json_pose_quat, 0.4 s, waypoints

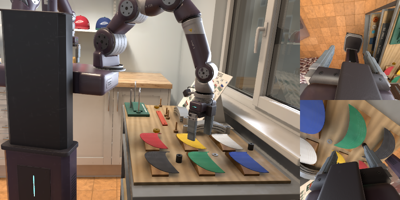R -72 -565 115, 1 0 -100, -78 62 -1, 86. L 392 130 290, 0 0 -100, 0 -100 0, 94. Base. Camera -1018 -489 455, 96 11 -24, 13 -99 6
{"right": {"position": [-0.072, -0.565, 0.115], "rotation": [0.003, -0.436, 0.900, -0.001], "gripper": 0.086}, "left": {"position": [0.392, 0.130, 0.290], "rotation": [0.001, -1.000, 0.000, 0.001], "gripper": 0.094}, "base": [0.000, 0.000, 0.000]}

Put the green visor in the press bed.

{"right": {"position": [-0.130, -0.583, 0.108], "rotation": [-0.001, -0.275, 0.962, 0.001]}, "left": {"position": [0.391, 0.130, 0.290]}, "base": [0.000, 0.000, 0.001]}
